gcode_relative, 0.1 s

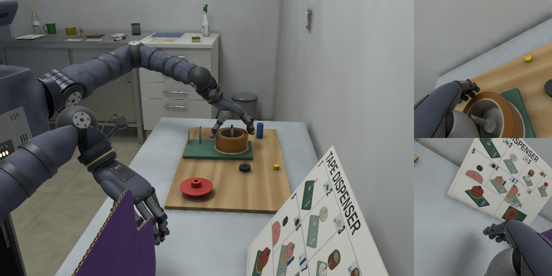R 539 -61 118, 0 0 -100, 100 0 0, 96, tips 15 -12 123, 21 106 124, 4 106 125, -13 107 122, -28 104 102. L 506 519 78, 0 0 -100, -78 -62 0, 96, tips 15 21 119, 21 -116 117, 4 -114 121, -13 -114 117, -28 -110 98. Base. Camera 918 -534 556, -40 83 -40, 90 43 -1

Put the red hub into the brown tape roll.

T2 M100 (index) 0.1 0.5 1.1
T2 M100 (little) -0.2 -0.8 -0.9
